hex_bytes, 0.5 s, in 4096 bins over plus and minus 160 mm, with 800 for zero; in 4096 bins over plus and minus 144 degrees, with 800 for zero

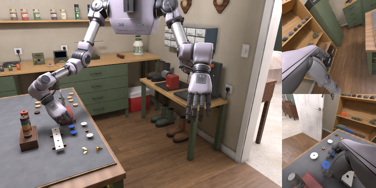R -378 521 964, 28 91 32, 68 4 -73, 22, tips 15 21 124, 23 72 126, 5 44 74, -11 40 66, -27 37 59. L 189 330 689, 0 100 0, 31 0 95, 96, tips 15 12 123, 26 -105 124, 5 -106 125, -16 -106 122, -40 -102 103. Base. Camera 584, 0 36 93, 100 0 0

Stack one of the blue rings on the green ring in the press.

75E87093B800800800D2A7FF8348007F87BF800800800800800800800800800800800800800800800800000800800800800800800800800800800800800800800800800800800
